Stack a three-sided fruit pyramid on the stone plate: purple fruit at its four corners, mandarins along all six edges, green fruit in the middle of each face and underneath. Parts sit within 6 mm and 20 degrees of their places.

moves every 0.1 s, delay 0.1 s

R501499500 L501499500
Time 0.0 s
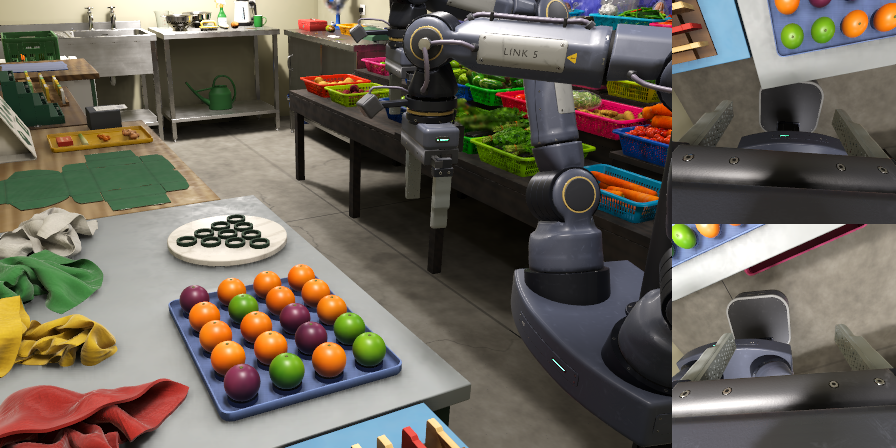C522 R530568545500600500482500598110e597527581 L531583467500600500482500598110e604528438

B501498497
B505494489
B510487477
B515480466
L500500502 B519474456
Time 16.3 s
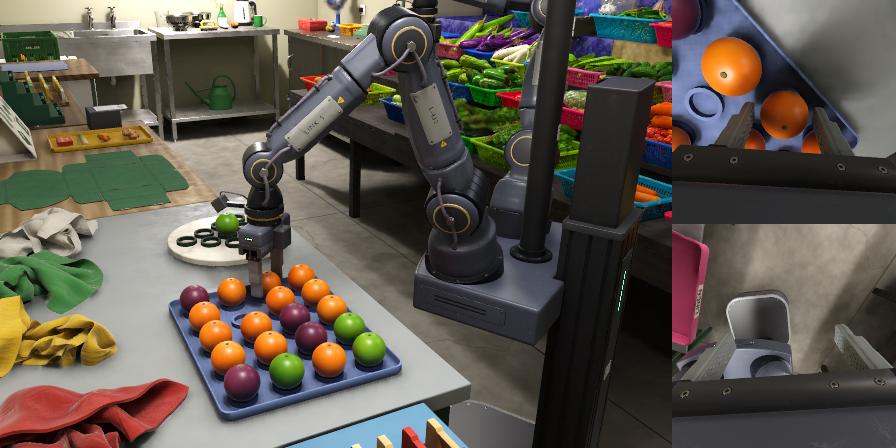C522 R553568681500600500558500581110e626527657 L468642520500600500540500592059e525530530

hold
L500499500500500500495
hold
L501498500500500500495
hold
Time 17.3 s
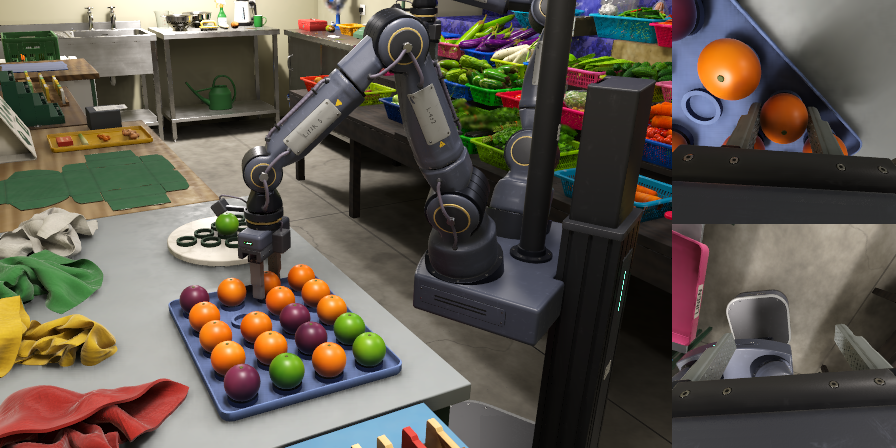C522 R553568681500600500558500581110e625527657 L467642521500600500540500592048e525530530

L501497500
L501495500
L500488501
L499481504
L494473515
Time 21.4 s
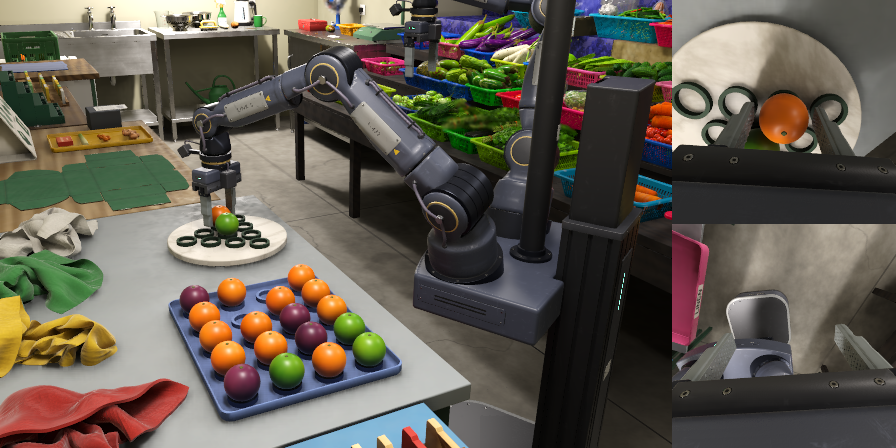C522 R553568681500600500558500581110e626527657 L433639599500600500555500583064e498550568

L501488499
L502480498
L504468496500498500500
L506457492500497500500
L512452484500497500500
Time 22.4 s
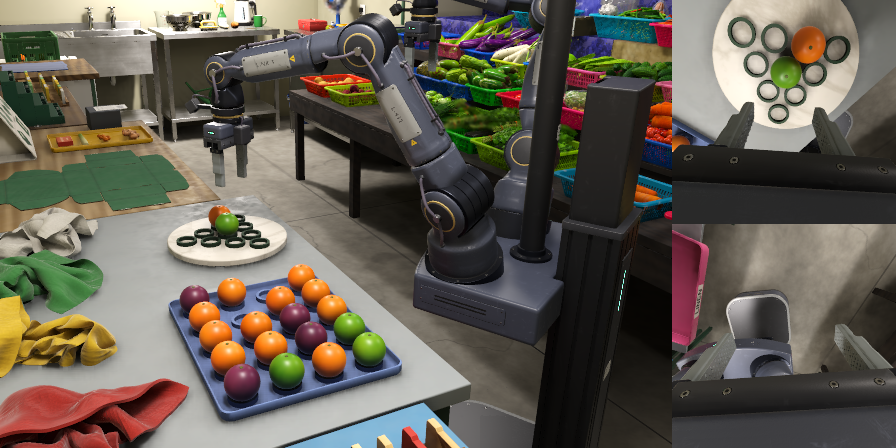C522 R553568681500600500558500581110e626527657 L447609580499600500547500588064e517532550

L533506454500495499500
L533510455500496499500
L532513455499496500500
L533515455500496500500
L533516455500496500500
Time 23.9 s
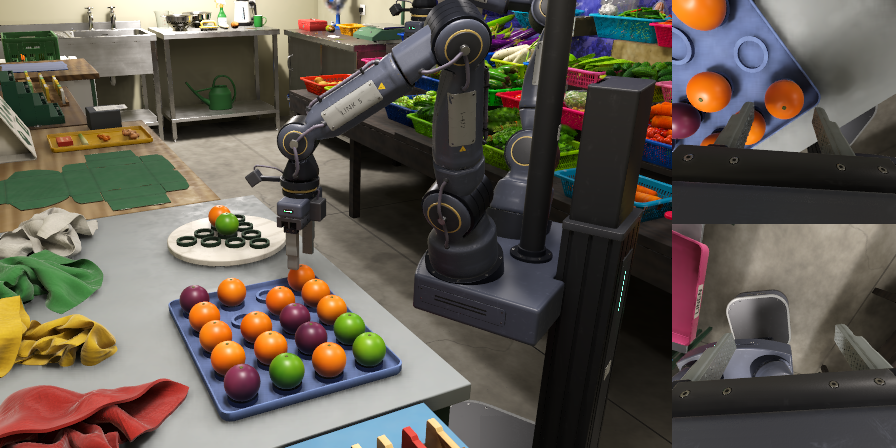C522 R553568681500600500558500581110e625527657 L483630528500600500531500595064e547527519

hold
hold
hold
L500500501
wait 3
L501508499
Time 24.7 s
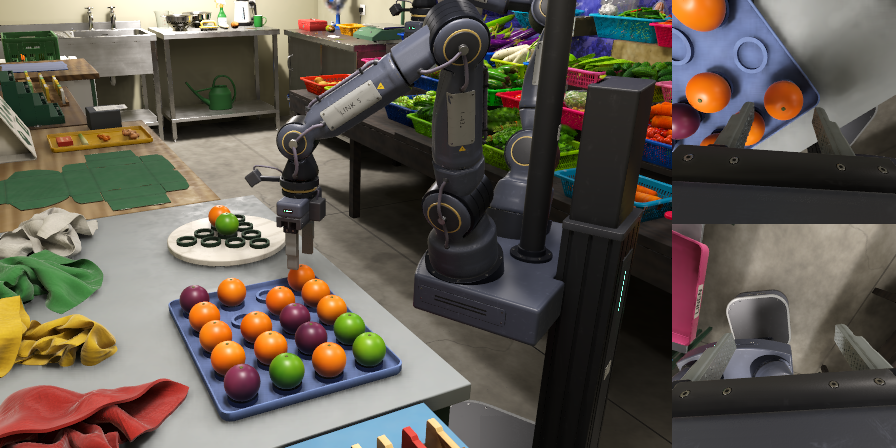C522 R553568681500600500558500581110e625527657 L483630528500600500531500595064e547527519

L501517499
L501524500
L501524500500500500495
L501518500
L500510500
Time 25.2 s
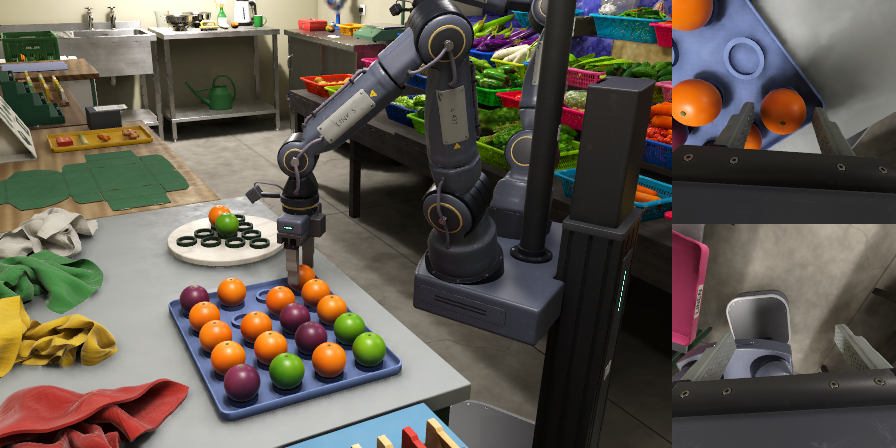C522 R553568681500600500558500581110e625527657 L483641528500600500531500595064e538527525

hold
L501501499500500500495
hold
L501499500501500500495
hold
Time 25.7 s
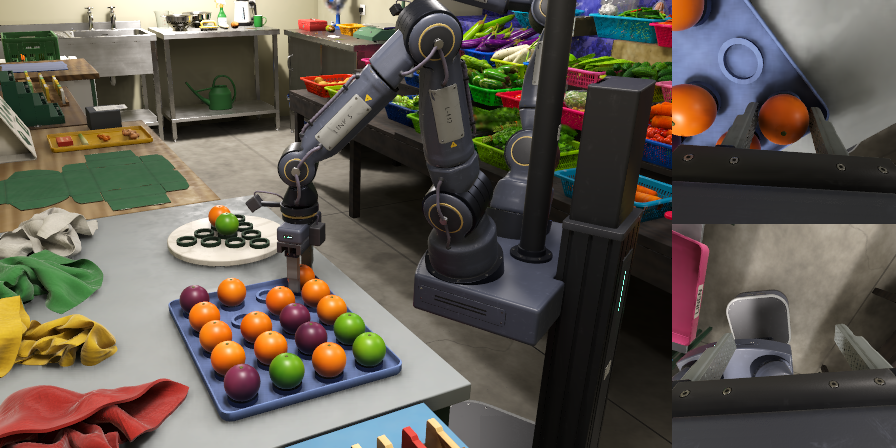C522 R553568681500600500558500581110e625527657 L483642528500600500531500595052e537527526

L501499500500500500495
hold
L501499500500500500495
hold
hold
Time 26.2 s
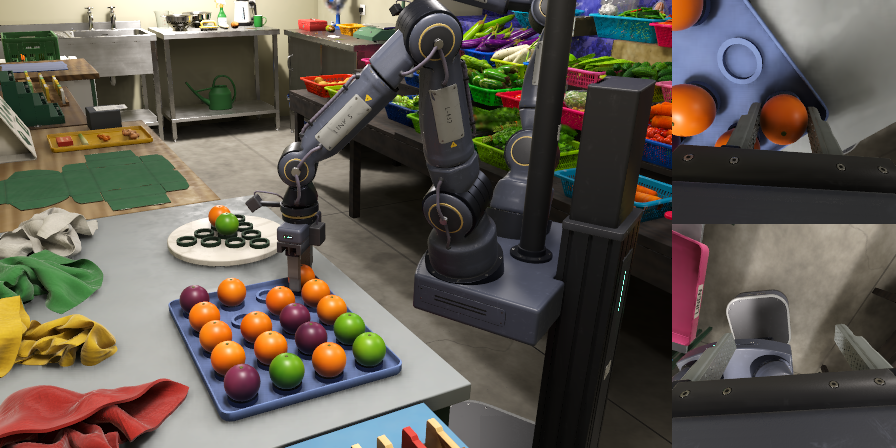C522 R553568681500600500558500581110e625527657 L483642528500600500531500595048e537527526

hold
L501497499
L501494500
L500488502
L498483505
L492477516500496501500
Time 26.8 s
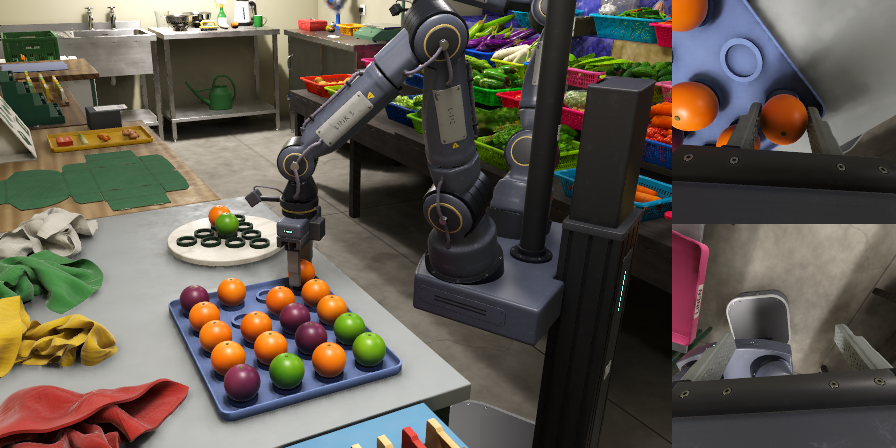C522 R553568681500600500558500581110e625527657 L482638529500600500531500595048e540527524

L485476529500492500500
L479482540500488500500
L476490547500485500500
L475493550500484500500
L475494550500484500500e474502533
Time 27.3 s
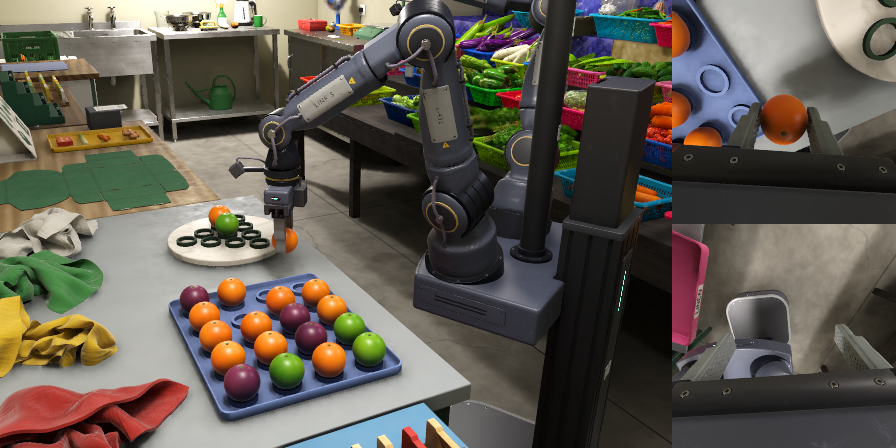C522 R553568681500600500558500581110e625527657 L471630550500600499509501600048e533527531

L475494549501484501500e476503536
L474494550501484501500e477505537
L475494550501484500500
L475494549500484500500
L475493549500484501500
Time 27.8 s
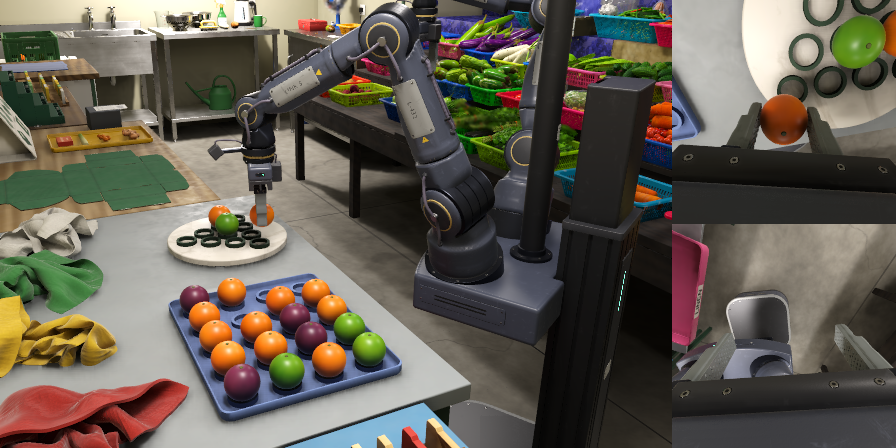C522 R553568681500600500558500581110e626527657 L457627577501600500479500598048e520531551

L475494548500485501500
L478499543501486500500
L482505534501488500500
L489508521501492501500
L496509509500495501500
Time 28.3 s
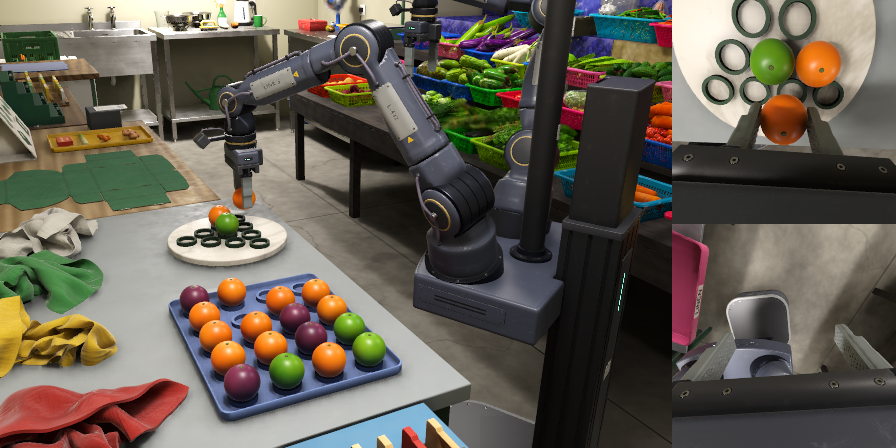C522 R553568681500600500558500581110e626527657 L446628598500600500457500590048e512538567

L499506502
hold
hold
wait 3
L501499498
hold
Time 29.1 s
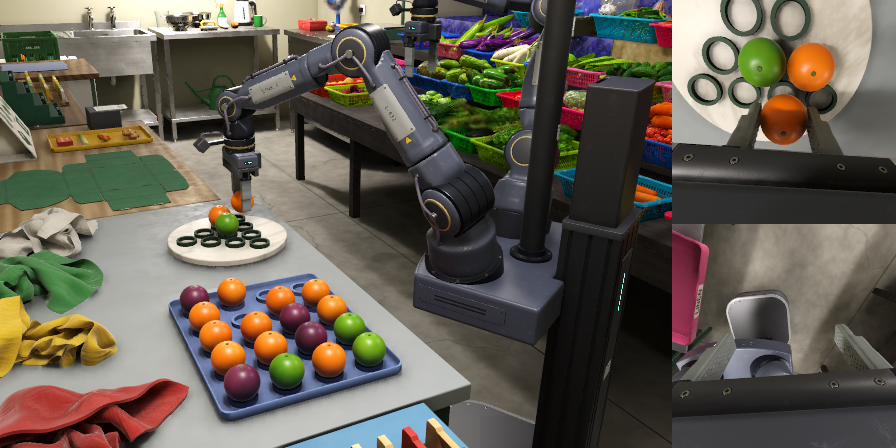C522 R553568681500600500558500581110e626527657 L446630598500600500455500589048e511539568

hold
hold
L501505499
L501512499
L501518499
L501519499
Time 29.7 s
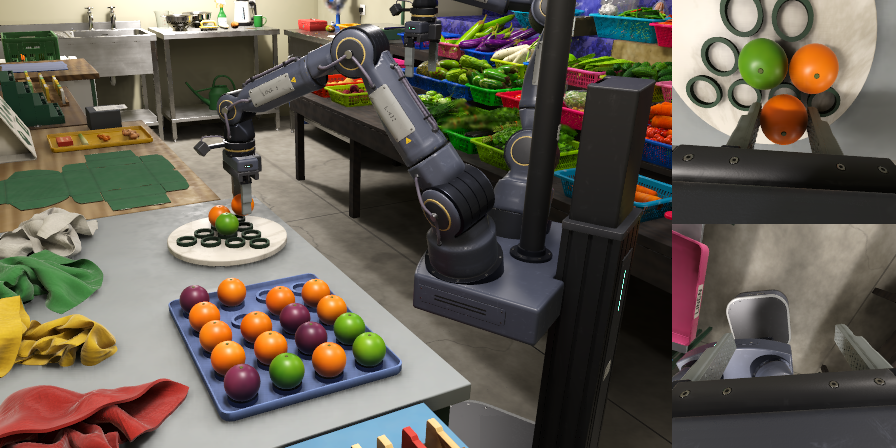C522 R553568681500600500558500581110e626527657 L446633598500600500455500589048e510540569

L501514499
L500507500501500500516
L501502500
L501500500500500500500
hold
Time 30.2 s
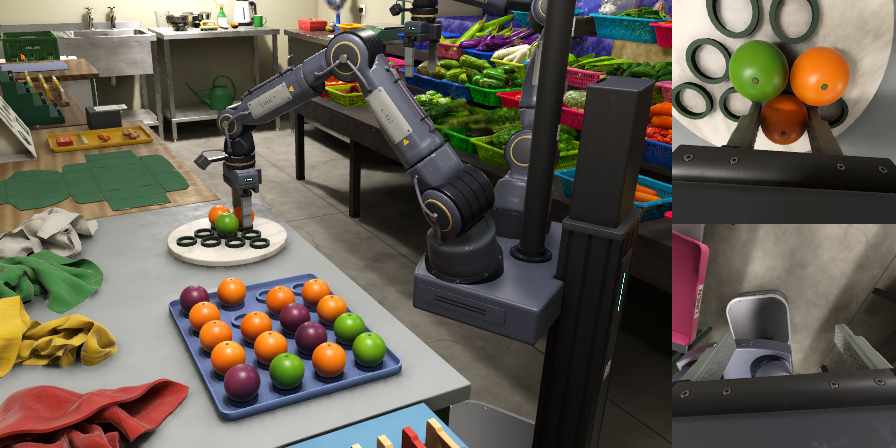C522 R553568681500600500558500581110e626527657 L446639598500600500455500589051e508542570

hold
hold
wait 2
L501498499
L501495499
L501488499
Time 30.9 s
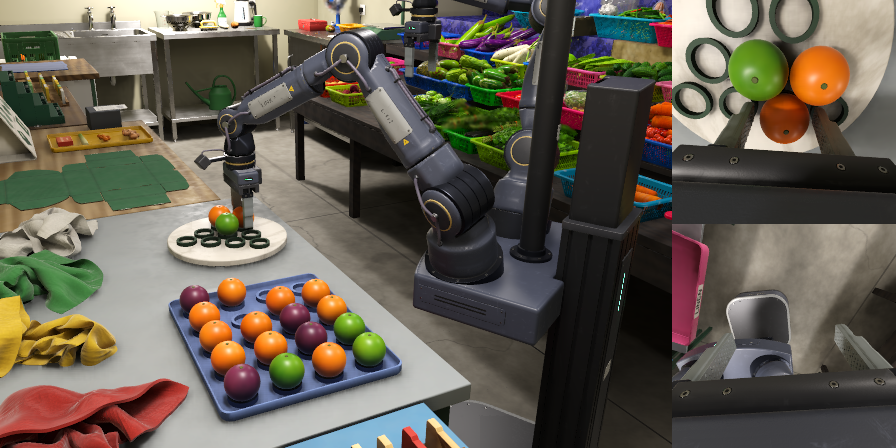C522 R553568681500600500558500581110e626527657 L446638598500600500455500589064e509541569

L500480498500501500500
L501469495500506500500
L502462491500512500500
L502460485500516500500
L502463478500519500500
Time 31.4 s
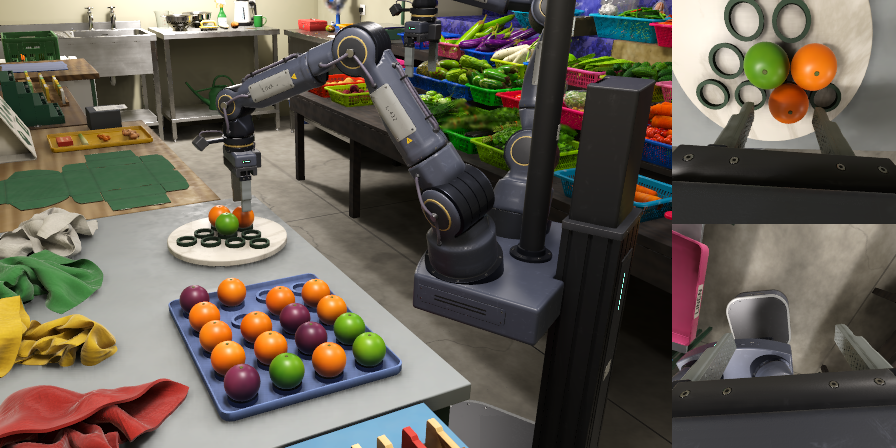C522 R553568681500600500558500581110e626527657 L446624596500600500466500594064e513536563

L503470469500520500500
L504479462500519500500
L504488456500519500500
L504495449500519500500
L505503445500519500500
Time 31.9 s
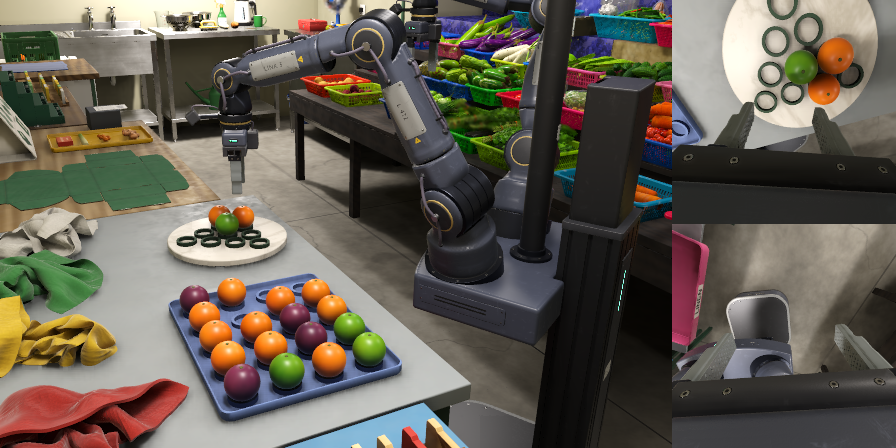C522 R553568681500600500558500581110e626527657 L448612576500600501501499600064e519531548

L505509444499517500500
L505514446499514500500
L505516445500512500500
L506517446500509500500
L506518445499507500500
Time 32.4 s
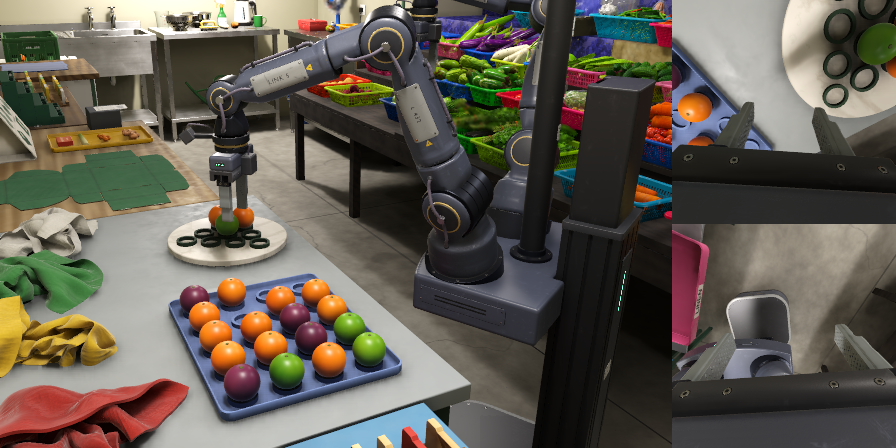C522 R553568681500600500558500581110e626527657 L450619547500600501528499596064e522531536

L505517447499506500500
L505517447500505500500
L504515452500504500500
L504513458500504500500
L503509472
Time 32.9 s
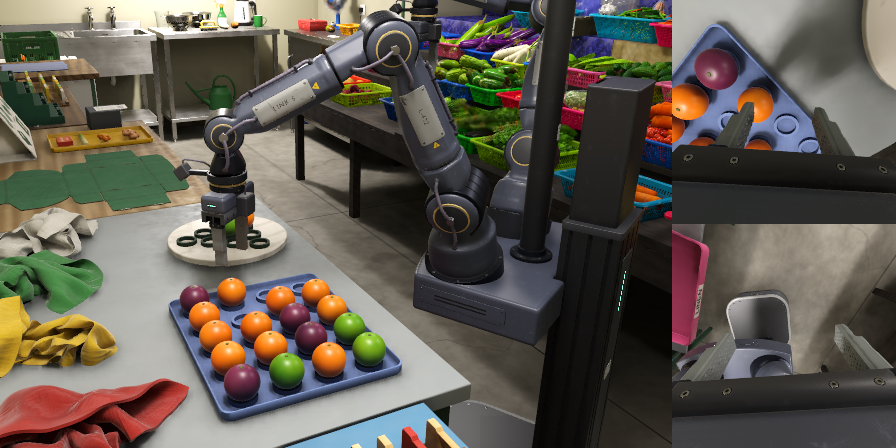C522 R553568681500600500558500581110e626527657 L452628520500600500538499593064e519533531

L502505483500501501500
L502502492
hold
L501499500499500500500
hold
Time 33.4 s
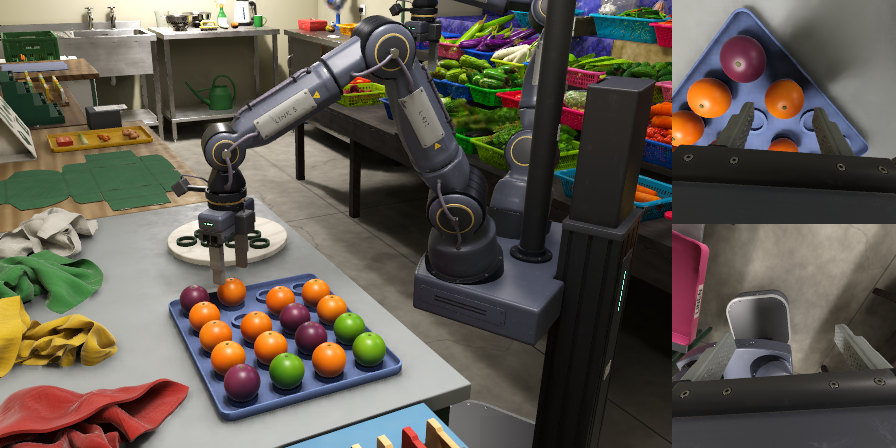C522 R553568681500600500558500581110e626527657 L453630513500600500539500592064e519533530

hold
L501508500
L500517500
L500523500
L501524501500500500495
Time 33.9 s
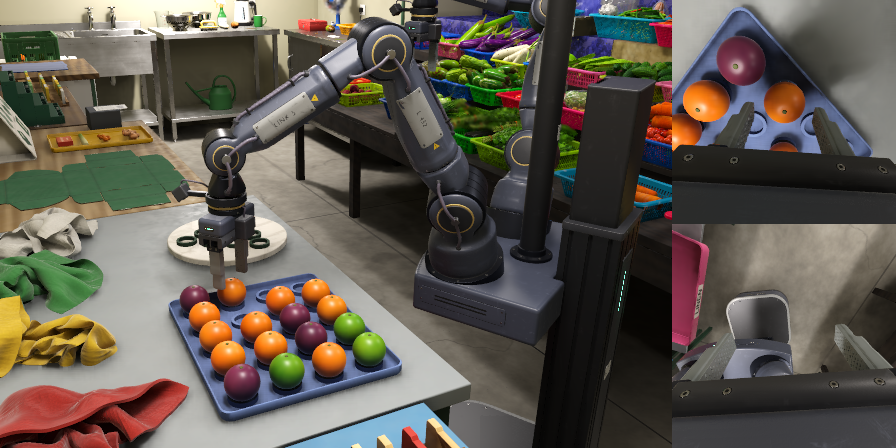C522 R553568681500600500558500581110e625527657 L452635513500600500539500592064e515535531

L502518500
L501509500
L501503500501500501495
hold
L501499500500500500495
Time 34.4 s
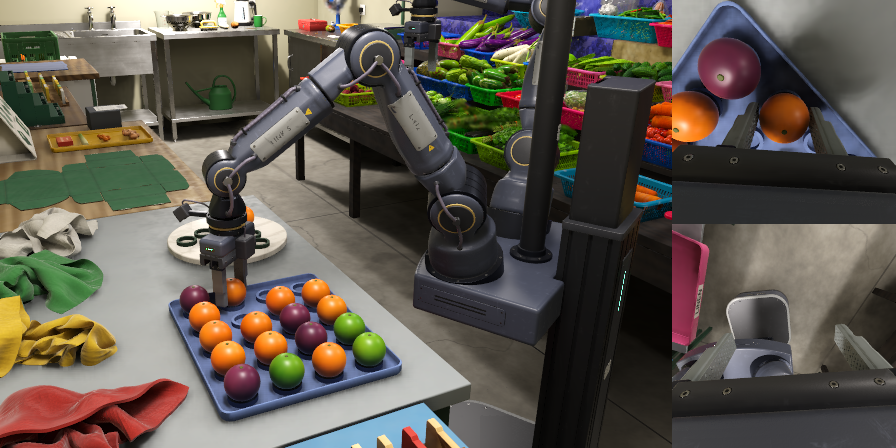C522 R553568681500600500558500581110e626527657 L452642513500600500539500592054e513537531

hold
L500499500500500500495
hold
L501499500
L502499500500500500496
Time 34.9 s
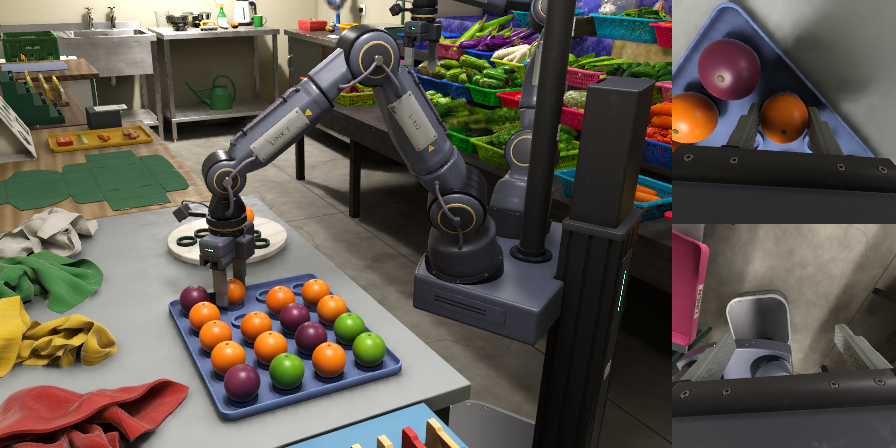C522 R553568681500600500558500581110e626527657 L452642513500600500539500592049e512537531

hold
L501499500
hold
hold
L501499501
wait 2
